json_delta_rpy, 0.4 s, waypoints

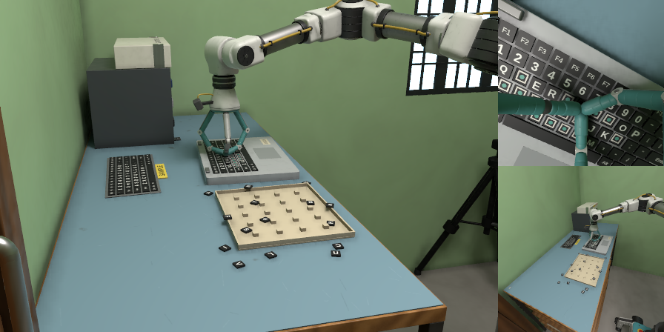R 615 -481 3, 0 0 -100, -5 -100 0, 0, tips 0 -6 167, 6 4 168, -5 3 168. Base. Camera 796 733 415, -19 -93 -33, -98 20 0

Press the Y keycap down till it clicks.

{"arm": {"position": {"x": -1.2, "y": -0.7, "z": -12.2}, "rotation": {"roll": 0.0, "pitch": -0.1, "yaw": 6.6}, "thumb": {"thumb_x": 0.0, "thumb_y": 4.3, "thumb_z": -2.9}, "index": {"index_x": -6.1, "index_y": -3.9, "index_z": -3.9}, "middle": {"middle_x": 6.0, "middle_y": -4.1, "middle_z": -3.9}}, "base": {"forward": 0.0, "left": -0.1, "turn_left": 0.0}}
